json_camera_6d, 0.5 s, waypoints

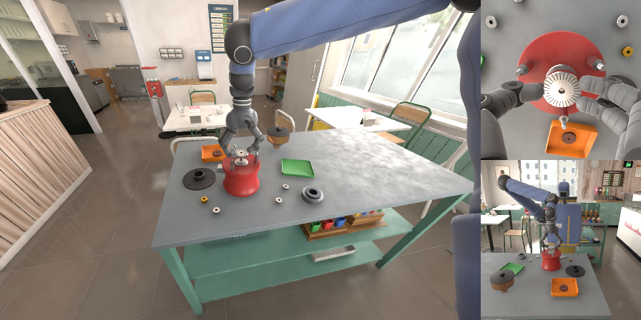R 5 -27 621, 0 83 56, -94 19 -28, 42, tips 0 -33 160, 15 32 161, -15 32 161. Camera 1335, 0 -82 -57
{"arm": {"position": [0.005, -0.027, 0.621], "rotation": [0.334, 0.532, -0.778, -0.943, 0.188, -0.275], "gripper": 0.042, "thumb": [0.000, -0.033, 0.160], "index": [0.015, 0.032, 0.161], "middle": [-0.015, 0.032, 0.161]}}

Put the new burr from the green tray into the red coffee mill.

{"arm": {"position": [0.004, -0.022, 0.625], "rotation": [0.325, 0.540, -0.776, -0.946, 0.185, -0.267], "gripper": 0.028, "thumb": [0.000, -0.021, 0.154], "index": [0.015, 0.021, 0.157], "middle": [-0.015, 0.021, 0.156]}}
